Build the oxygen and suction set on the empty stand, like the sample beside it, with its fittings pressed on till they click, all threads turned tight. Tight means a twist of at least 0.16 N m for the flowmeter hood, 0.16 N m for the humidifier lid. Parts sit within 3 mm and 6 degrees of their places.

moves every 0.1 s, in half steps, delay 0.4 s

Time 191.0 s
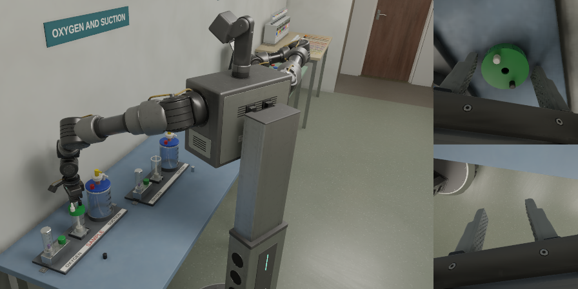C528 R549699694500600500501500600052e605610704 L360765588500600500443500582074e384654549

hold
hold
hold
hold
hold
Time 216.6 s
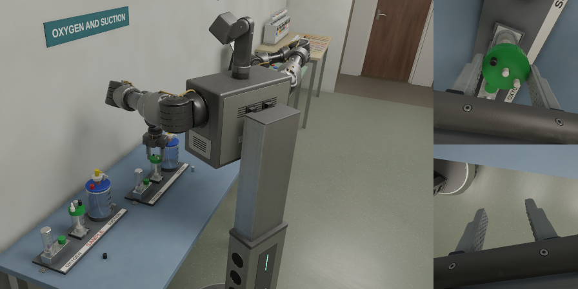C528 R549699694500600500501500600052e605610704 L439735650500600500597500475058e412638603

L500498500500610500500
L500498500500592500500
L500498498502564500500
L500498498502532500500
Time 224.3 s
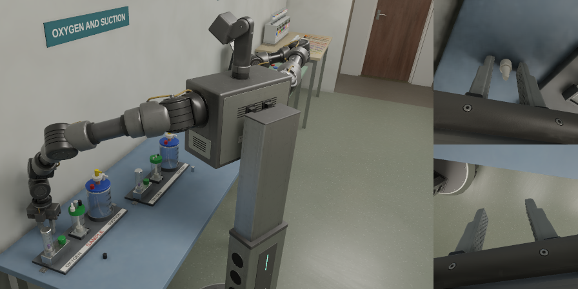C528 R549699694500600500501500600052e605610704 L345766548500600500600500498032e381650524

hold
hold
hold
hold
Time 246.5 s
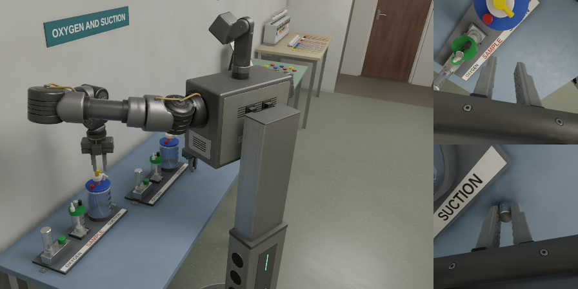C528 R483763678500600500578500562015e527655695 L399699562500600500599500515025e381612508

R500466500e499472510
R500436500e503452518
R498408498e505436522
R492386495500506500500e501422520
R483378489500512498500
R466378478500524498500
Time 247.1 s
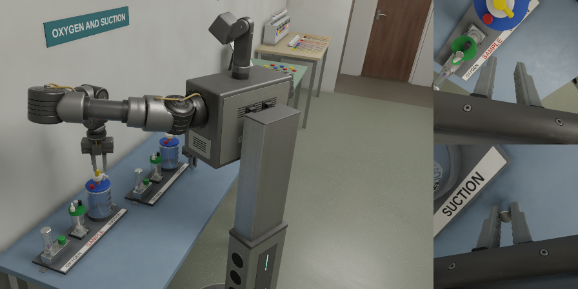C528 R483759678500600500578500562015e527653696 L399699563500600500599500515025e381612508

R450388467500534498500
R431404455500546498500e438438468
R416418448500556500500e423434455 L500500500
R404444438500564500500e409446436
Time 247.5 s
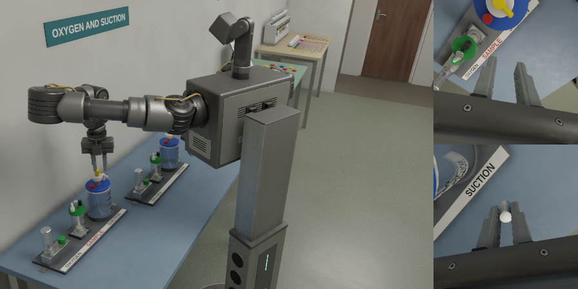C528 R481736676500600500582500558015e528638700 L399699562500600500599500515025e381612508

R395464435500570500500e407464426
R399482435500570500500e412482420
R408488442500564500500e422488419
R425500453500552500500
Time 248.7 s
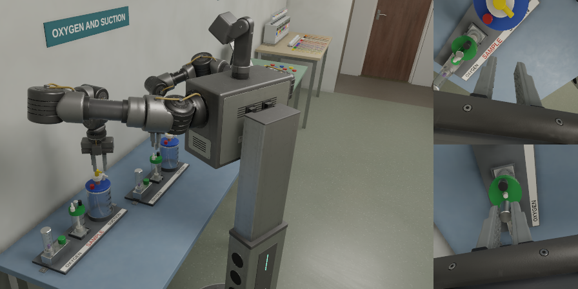C528 R440718650500600500594500465015e492624670 L399699562500600500599500515025e381612508

hold
R504508502
R506518502
R504532502
R502536502
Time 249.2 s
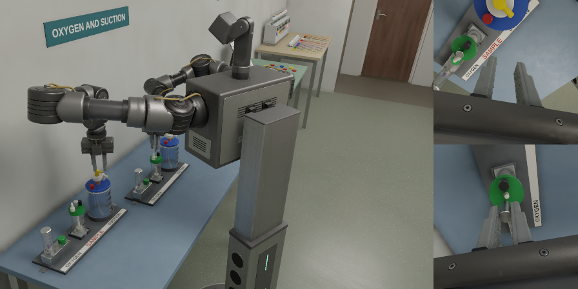C528 R439720649500600500593500463015e491626669 L399699562500600500599500515025e381612508

R500532500
R500524500
R502522500
R502524500
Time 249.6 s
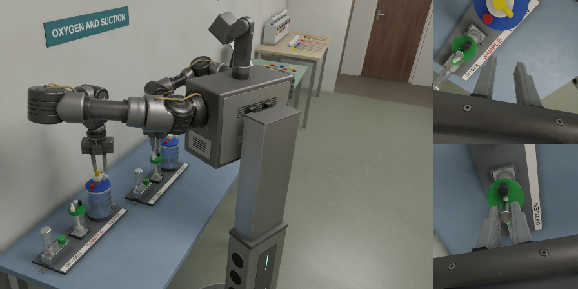C528 R440724650501600500593499464015e491628669 L399699562500600500599500515025e381612508

R502528500
R502534500
R502534500
hold
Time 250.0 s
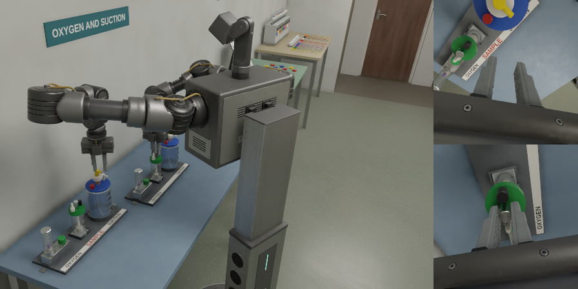C528 R440728650500600500593500464015e491632668 L399699562500600500599500515025e381612508

hold
R502518500
R502506500
R502500500
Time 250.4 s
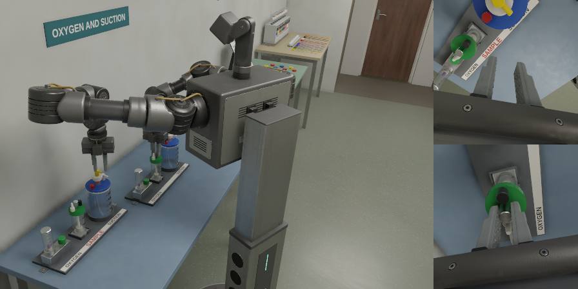C528 R440729650500600501593500464015e491633668 L399699562500600500599500515025e381612508

R502496500
R502494500
hold
hold
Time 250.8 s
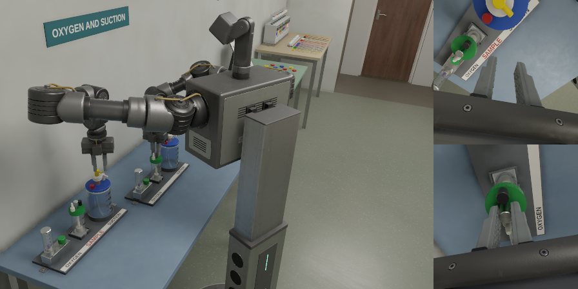C528 R440729650500600500593500464015e491633668 L399699562500600500599500515025e381612508

hold
hold
R502502500
R502504500500500500512
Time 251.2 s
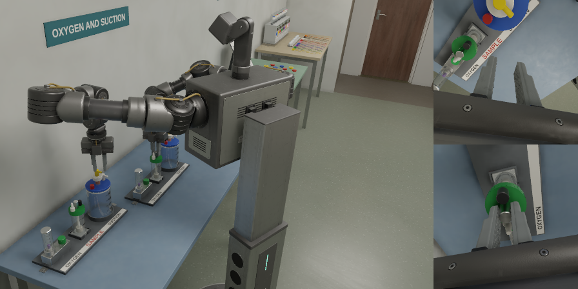C528 R440729650500600500593500464015e491633668 L399699562500600500599500515025e381612508

hold
hold
hold
R500498500
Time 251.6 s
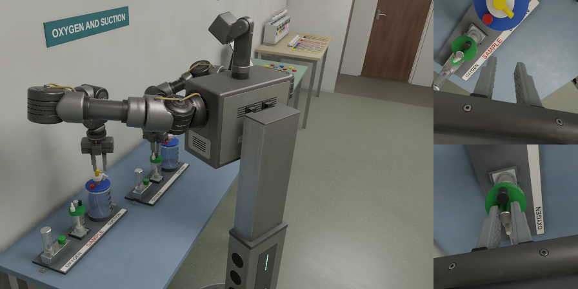C528 R440729650500600500593500464015e491633668 L399699563500600500599500515025e381612508

R500488500
R502476500
R504464502
R508456503500500500504e507464514
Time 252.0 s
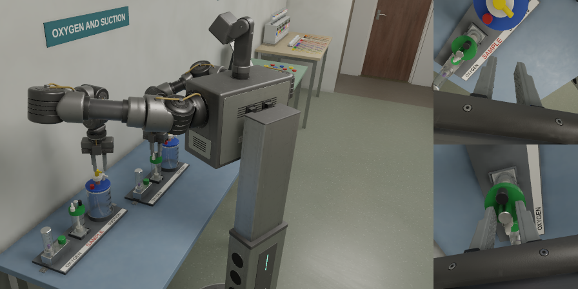C528 R440729650500600500593500464027e491633668 L399699562500600500599500515025e381612508

R523444508e518456529
R545436513500500500527e535448544
R577438513e550436559
R604450501500500500531e560436562
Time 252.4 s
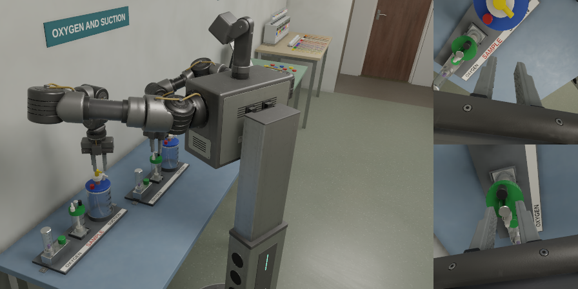C528 R440724650500600500593500464027e492630669 L399699562500600500599500515025e381612508

R610454473
R596454439498500498511
R565462421e497456488
R539472419e478454467
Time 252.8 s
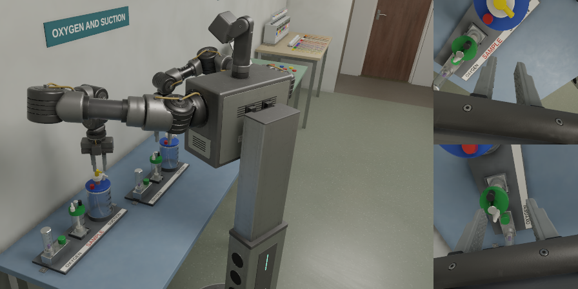C528 R451712652500600501593501464061e498619678 L398699562500600500599500515025e381612508

R520482435
R511490457
R507496480
hold
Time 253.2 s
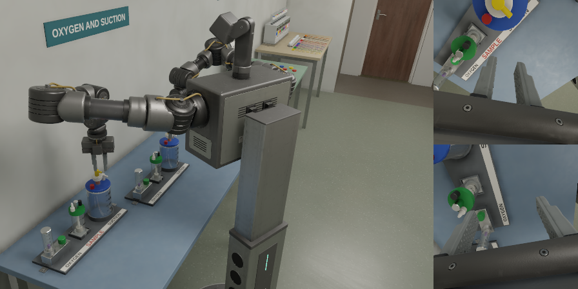C528 R468703641499600500593501464080e505610684 L399699563500600500599500515025e381612508

R502500500500500500500
R500500500
hold
hold
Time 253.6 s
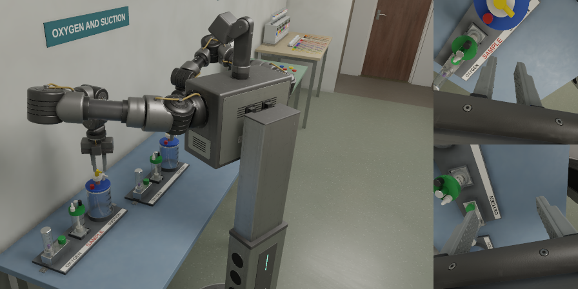C528 R470701633500600500593500464080e501606679 L399699562500600500599500515025e381612508

R497500514498500500500 L505500514504502500500
R494498534496502502491 L514500531506504502500
R487498569492506505500 L526500560512508501500
R481498598488508505477 L538500586518510503506
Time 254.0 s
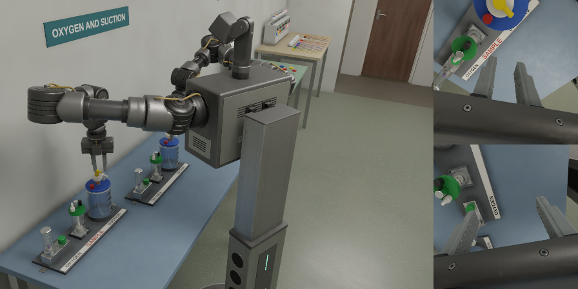C528 R470701633500600500593500463080e501606678 L399699562500600500599500515025e381612508

R476498620484508505500 L547500609522514503500e489492579
R473496630484508507481 L554500623526516502507e492494593
R473494632485508509500 L557500626528516500500e496500592
R471498630485510509500 L557500626528516498507
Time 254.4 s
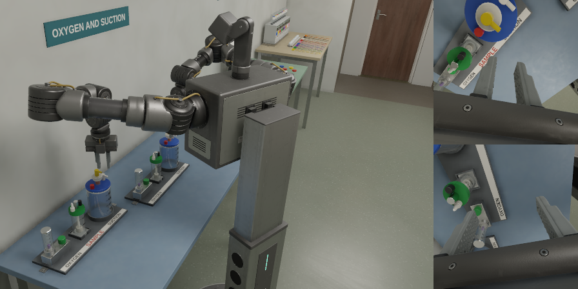C528 R468701642498600497592500461072e506607683 L402699570500600506599500511025e381612512

R472508620487510509500e536514524 L556500622528516498500
R475522610488508507500 L557500626530516498506
R481546581492506507500 L557500626530516498500
R489566551494504504497 L557500626528516498507
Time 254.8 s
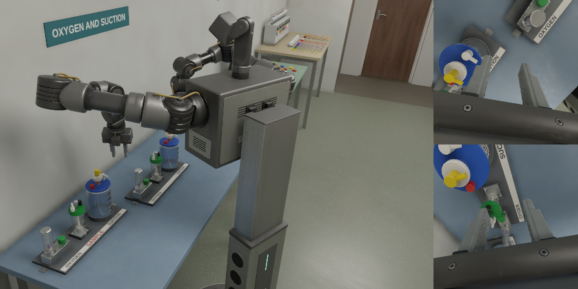C528 R463700668493599485590500456046e520609695 L413700595500597523600500501044e379611530

R495562522 L556498624528516496500e515534571
R499546508 L559498626530516494500e517540567
R498520498 L556498622528516494500e518542565
L558498622528516494500e520552563
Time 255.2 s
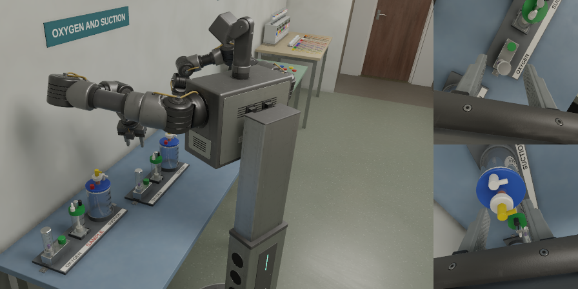C528 R458707688488597478587500451046e524614699 L424700620505591541599500489057e380615548

L556496624528516494500e524550561
L556498622528516494503e530556558
L552504615526516492500e532552554
L547514601524514492500
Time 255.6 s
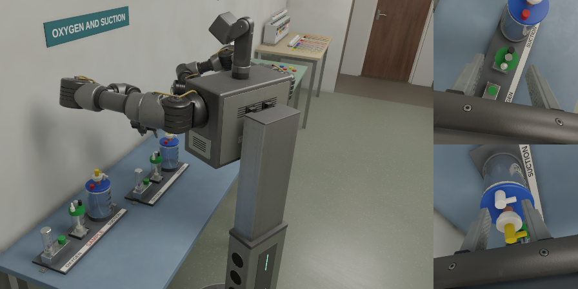C528 R457714690488597477587500451043e523621699 L436699646513582556598499478058e383623563

R500500500 L531530570518510495500
L519542541512504497500
L507546516506502500500
L502544506
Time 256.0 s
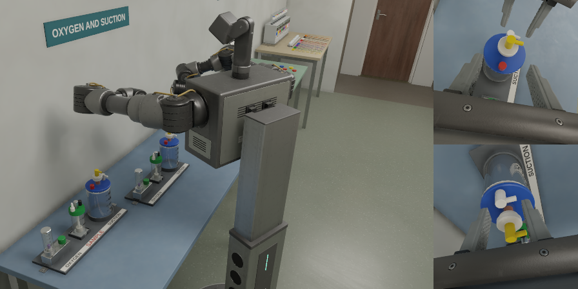C528 R458714690487597478587500451043e523621699 L447700670524570567594499467061e390633576

L498538502
L498536500
L500534500
L500528500
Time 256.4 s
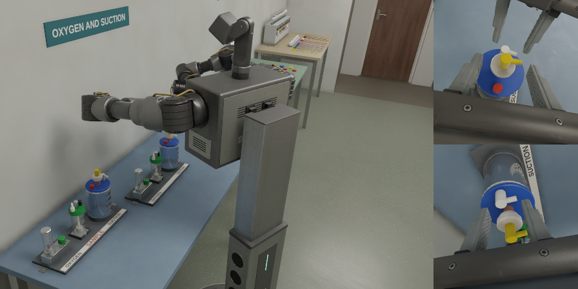C528 R457714690487597478587500451043e523621699 L451708678528565571593500464061e394643581

L500516498
L500506498
hold
hold
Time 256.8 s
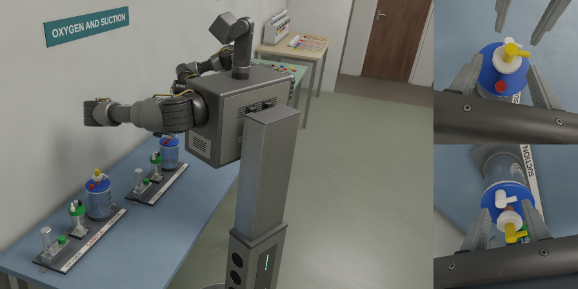C528 R457714690487597478587500451043e523621699 L451715678528564571593500464061e395649581

R500510496 L505506510
R500522494 L509512519
R500532494 L512520523
R500532498 L509522521
R500528500 L507524514
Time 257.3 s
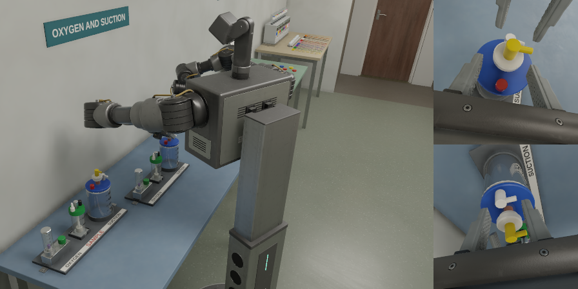C528 R457714690487597478587500451043e523621699 L451717678528564571593500464061e396650581

R500520500 L502520506
R500512498 L502516500
R500504498 L500512500
L500510500
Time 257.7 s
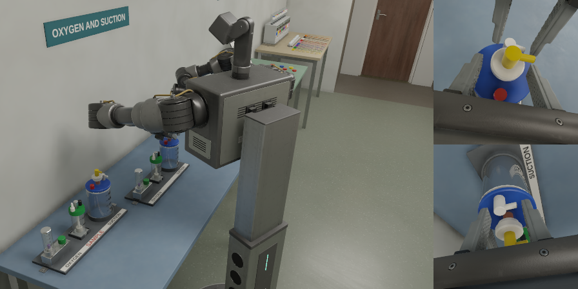C528 R457720689487597477587500451043e522625698 L453720682528564571593500464061e399653584

L502512500
L502512500
R500500502500500500460 L498512500498500500500
R500500502500500500460
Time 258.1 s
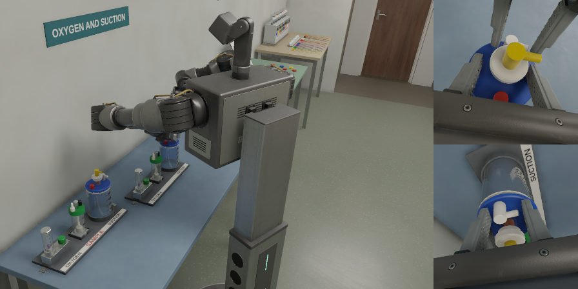C528 R457723689487597478587500451043e522627698 L453723683528564572593500464061e401655585

R498500502500500500460 L498512498
R498500500500500500465
hold
hold
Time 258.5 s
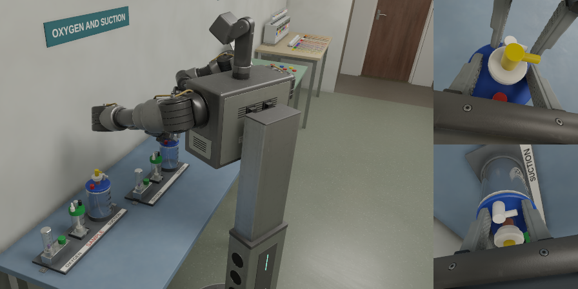C528 R458723688487597478587500451043e522627698 L453723684528563572593500464061e401656585

R498502500 L496516498
R496502502 L494520496
L494524496
R494502502 L494526496
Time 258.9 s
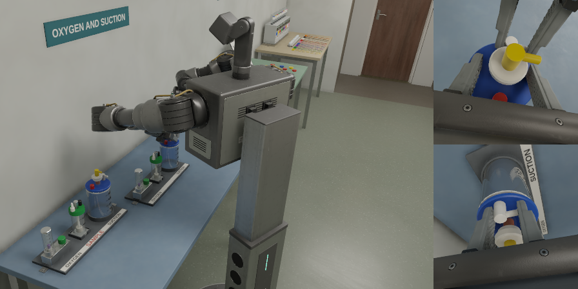C528 R458722689487597478587500451031e522627698 L453723684528563572593500464061e401656585

hold
hold
R494502502500498500500 L496528496
hold
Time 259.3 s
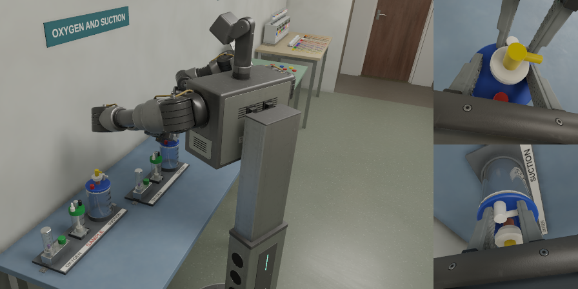C528 R458722689487597478587500451031e521627698 L453723684528562573593500464061e401656584

R494502502500496500500
hold
R496502502498494500500
R496502502
R496502502500494500500
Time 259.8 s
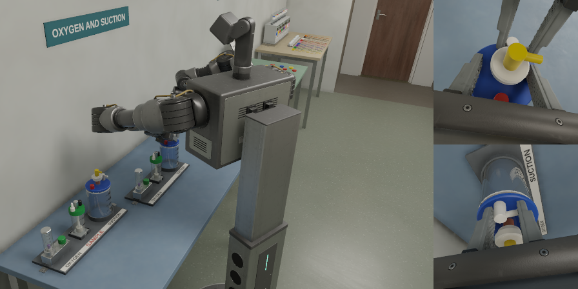C528 R457722689488597478587500451031e521627698 L453723684528562573593500464061e401657584

hold
hold
hold
hold
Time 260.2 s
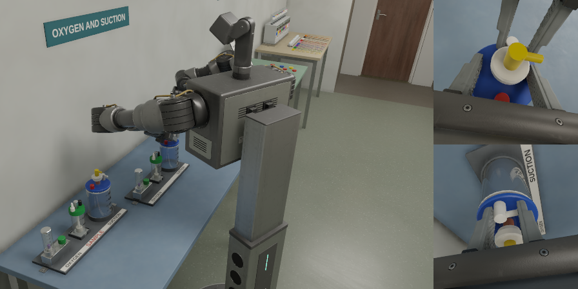C528 R457722689488597477588500453031e521627697 L453723684528562573593500464061e401657584

R498502502500496500500
hold
hold
R498502502500500500500 L498502502500500500500
hold
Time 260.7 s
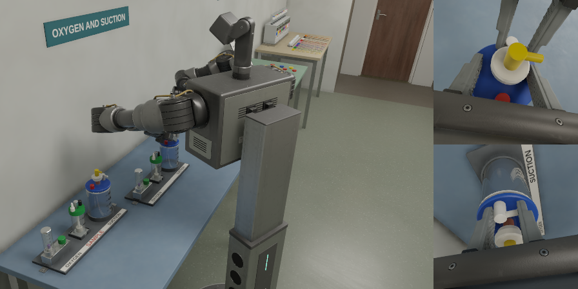C528 R457722689488597477589500455031e520627697 L453723684528562573593500464061e401657584

hold
hold
hold
L498506498
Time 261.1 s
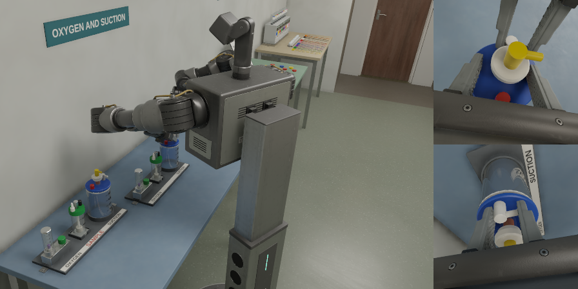C528 R457722689488597477589500455031e520627697 L453723684529561574593500464061e400657584

L498510498
R498500502 L498512496
R498498502 L498516496
R498494502 L498518496
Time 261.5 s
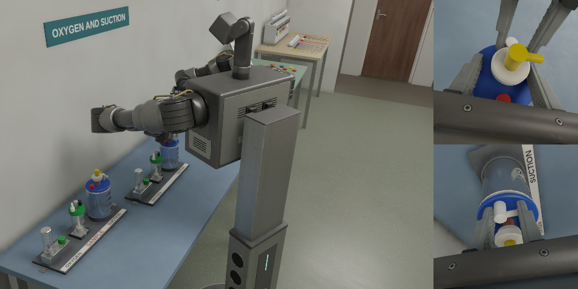C528 R457722689488597477589500455031e520627697 L453723684529562573593500464061e401657584

R498492500 L498522494
R498490500 L499524492
R498488500 L499526492
R496484502 L497528492
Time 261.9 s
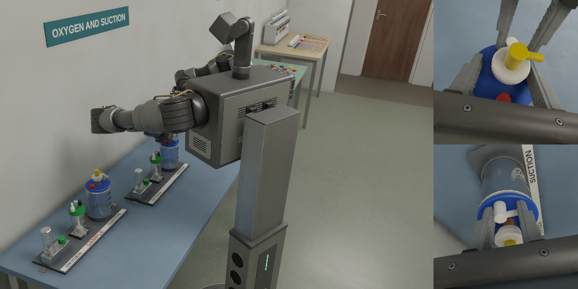C528 R457722689489597477589500455031e520627697 L453723684529561574593500464061e401657583

R496482502 L497532492
R496480502 L497534490
hold
R498478502 L499536490
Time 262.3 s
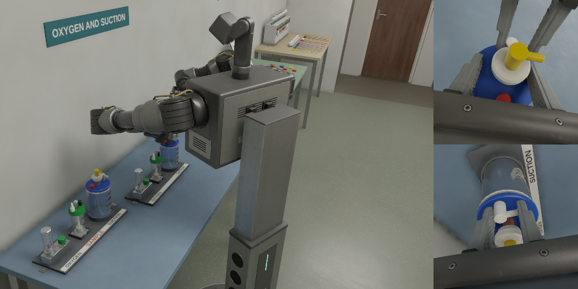C528 R457722689489597478589500455031e520626697 L453723684529560575593500464061e400658583

R498476502
R498474504
R504498502 L497536492
hold
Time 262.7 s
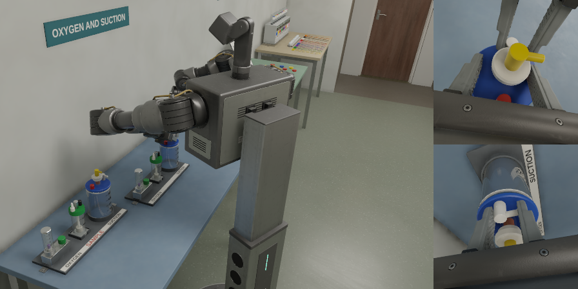C528 R457722688489597478589500455031e520626697 L452723684529559575593500464061e400658582

hold
hold
hold
hold
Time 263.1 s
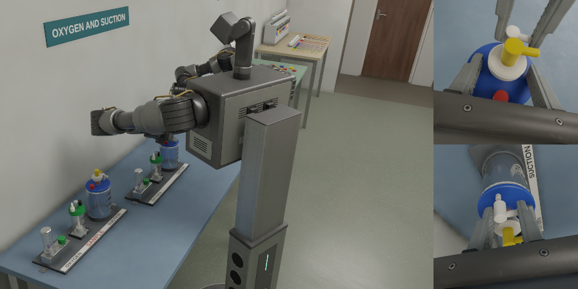C528 R457718688488597478589501455031e521624697 L453723683529559576593500464061e400659582

hold
hold
R494506506
R495506508
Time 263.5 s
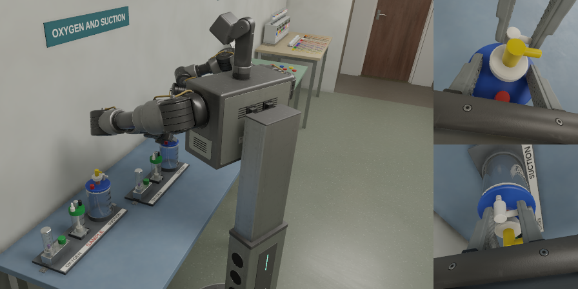C528 R457718688488597478589501455031e521624697 L453723683529559576593500464061e400659582

hold
hold
hold
R498504504500496500500 L496528496
R498504506500492500500 L496520496
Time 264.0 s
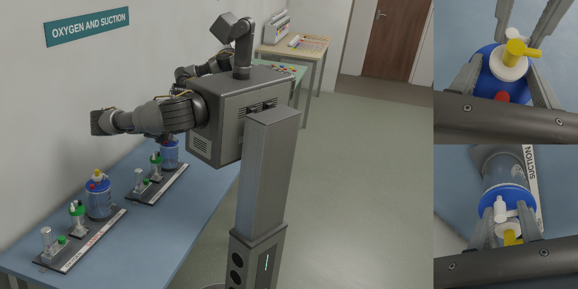C528 R456718689488597478589500455031e520624697 L453723683529559576593500464061e400659582

R498502506498488498500 L498510498
R498502504498486498500 L498502500
R500500502500486500500 L498496498
R502500500500488500500 L498490494
R504498500500490500500 L499484492
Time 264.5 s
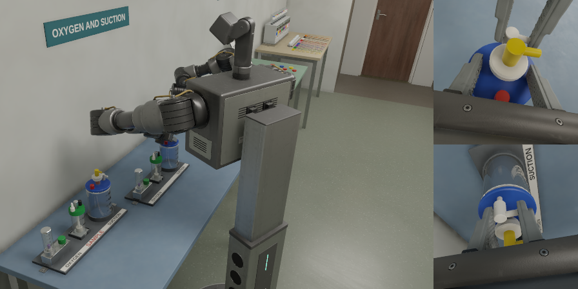C528 R456719689489597478591501458031e520624697 L453723683529559575593500464061e400658582

R502500498500492500500 L497484492
hold
R500502500
hold
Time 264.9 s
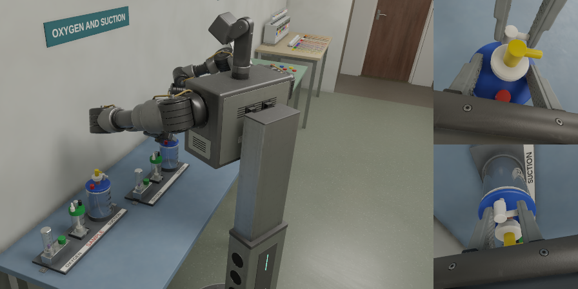C528 R456719690492597476594500466031e518623696 L452723683529562573593500464061e399656583

L502500500
hold
hold
hold
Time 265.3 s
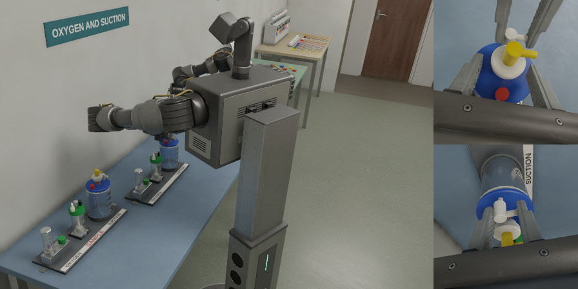C528 R456719690492597476595500469031e518623695 L452721682528562573593500464061e398655582

R502498496
R504498494
hold
R502498500
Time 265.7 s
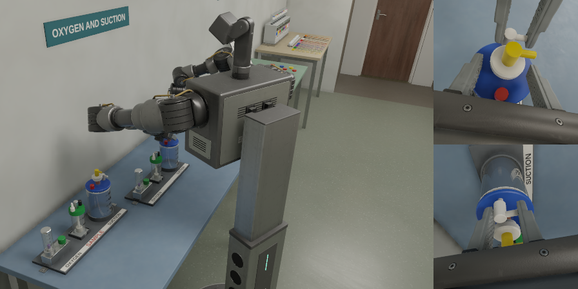C528 R457719690492597476595500469031e518623695 L452720682528562573593500464061e398655582

hold
hold
hold
R498502498496500502500
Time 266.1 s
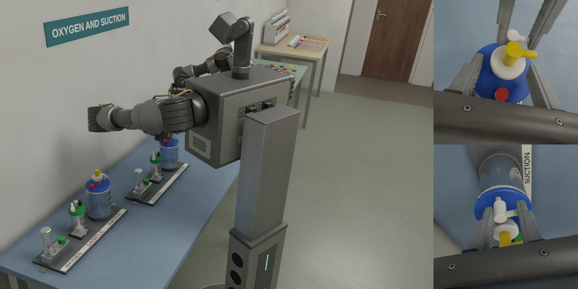C528 R457719689492597476595500469031e518623696 L452720682528562573593500464061e398655582

R496502498494500502500
R496504500494500502500
R498504500
R500510500
R500512500
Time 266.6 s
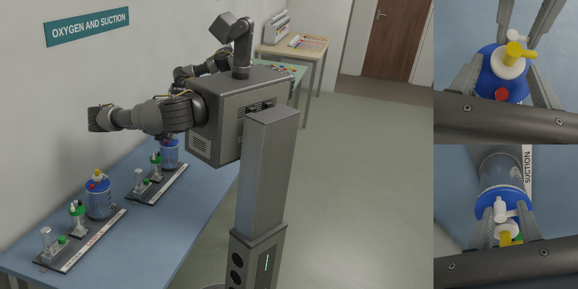C528 R457719689492596474595500469031e518623696 L452720682528562573593500464061e398655582

R500514498
R500514500
R500522500
R500534500
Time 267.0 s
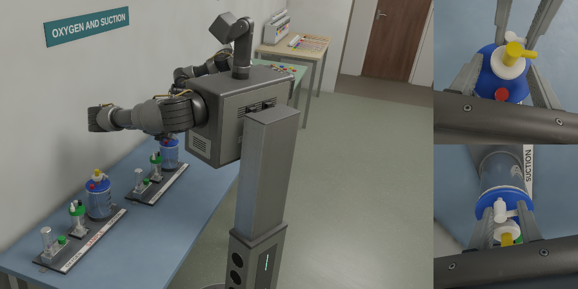C528 R456720689491596472595500469031e518625696 L452721682528562573593500464061e398655582

R500542500
R498548500
R498536502
hold
